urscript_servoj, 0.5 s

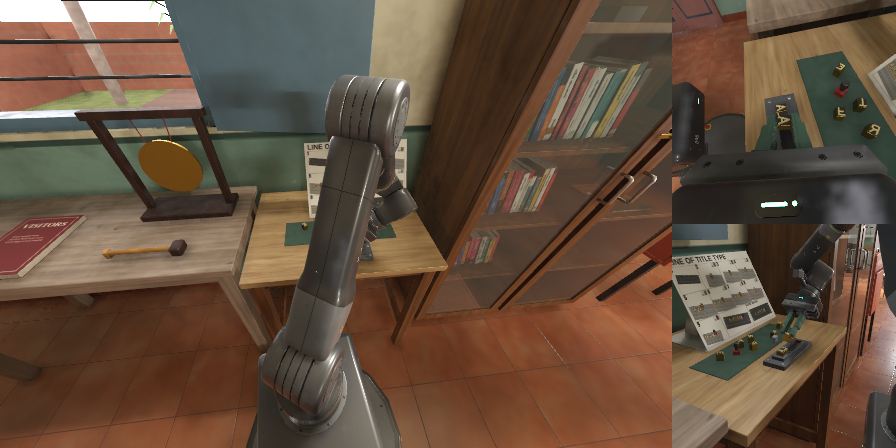R joints 41 39 89 44 83 47, 416 -169 78, 18 75 -64, 97 -26 -2, 20. Torso joints 310. Camera -88 -22 619, 72 -18 -67, -25 -97 0
servoj([0.7142, 0.6751, 1.5531, 0.7597, 1.4554, 0.8149])
rq_move(208)
set_torso([0.310])

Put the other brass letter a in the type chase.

servoj([0.6798, 0.7205, 1.5416, 0.7101, 1.4494, 0.7315])
rq_move(222)
